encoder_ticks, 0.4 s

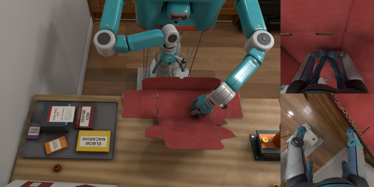R joints 73 28 -72 121 -118 96 9, 347 -37 860, 23 4 -97, 9 -100 -3, 126, tips 0 -73 123, 69 0 126, 0 73 123, -73 0 124. L joints 76 29 -69 58 -80 75 84, 558 84 839, -10 -35 -93, 70 64 -32, 6, tips 0 10 123, 10 0 123, 0 -10 123, -11 0 123. Torso joints 403. Base. Camera 1109 -151 1899, -51 -2 -86, -3 100 0
2873,2362,1232,3421,705,3141,2147,126,0,-73,123,69,0,126,0,73,123,-73,0,124,2913,2375,1265,2704,1132,2906,3000,6,0,10,123,10,0,123,0,-10,123,-11,0,123,403,0,0,2048

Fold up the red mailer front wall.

2887,2383,1258,3316,766,3098,2007,126,0,-73,123,83,0,118,0,73,123,-73,0,124,2902,2367,1258,2693,1128,2900,2993,23,0,26,129,22,0,129,0,-10,123,-11,0,123,402,0,0,2048
